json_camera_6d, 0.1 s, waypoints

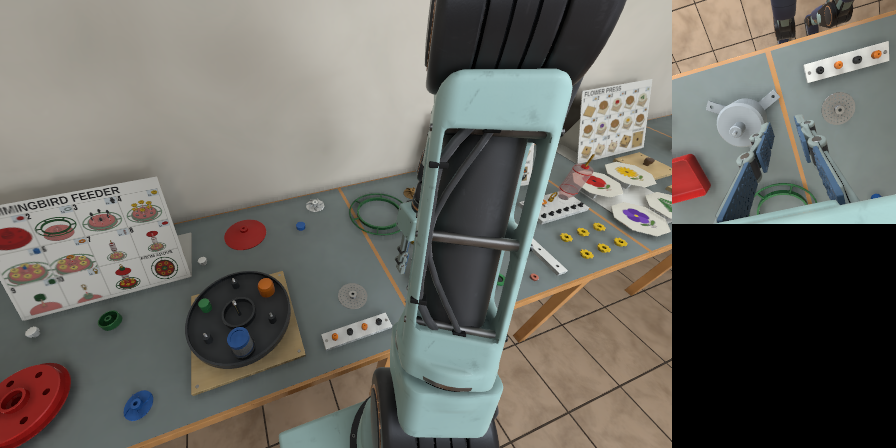R 183 95 716, -1 71 70, -94 23 -24, 34. Base. Camera 727, 0 -70 -71
{"arm": {"position": [0.183, 0.095, 0.716], "rotation": [0.334, 0.666, -0.667, -0.942, 0.228, -0.245], "gripper": 0.034}, "base": [0.000, 0.000, 0.000]}

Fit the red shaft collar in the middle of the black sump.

{"arm": {"position": [0.209, 0.090, 0.720], "rotation": [0.325, 0.667, -0.670, -0.946, 0.225, -0.234], "gripper": 0.034}, "base": [0.000, 0.000, 0.000]}
